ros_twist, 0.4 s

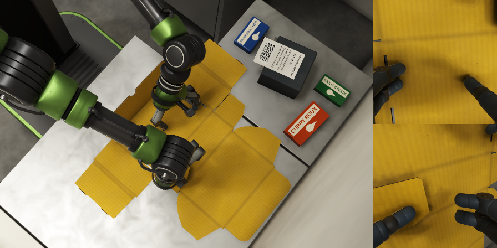R 631 -20 808, 4 47 -88, 8 88 48, 45, tips 0 -31 129, 12 31 130, -12 31 131. L 529 61 800, 25 -2 -97, -17 -98 -3, 79, tips 0 48 144, 12 -47 147, -12 -50 145. Base. Camera 764 -189 2030, -16 19 -97, 76 65 1

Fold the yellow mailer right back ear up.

right_twist: {linear: {x: 0.000, y: 0.000, z: 0.000}, angular: {x: 0.00, y: 0.00, z: 0.00}}
right_gripper: {position: 0.045}
right_thumb: {thumb_x: 0.000, thumb_y: 0.001, thumb_z: 0.002}
right_index: {index_x: 0.000, index_y: 0.000, index_z: 0.000}
right_middle: {middle_x: 0.000, middle_y: 0.000, middle_z: 0.000}
left_twist: {linear: {x: 0.000, y: 0.000, z: 0.000}, angular: {x: 0.00, y: 0.00, z: 0.00}}
left_gripper: {position: 0.078}
left_thumb: {thumb_x: 0.000, thumb_y: 0.000, thumb_z: 0.000}
left_index: {index_x: 0.000, index_y: 0.000, index_z: 0.000}
left_middle: {middle_x: 0.000, middle_y: 0.000, middle_z: 0.000}
cmd_vel: {linear: {x: 0.000, y: 0.000}, angular: {z: 0.000}}
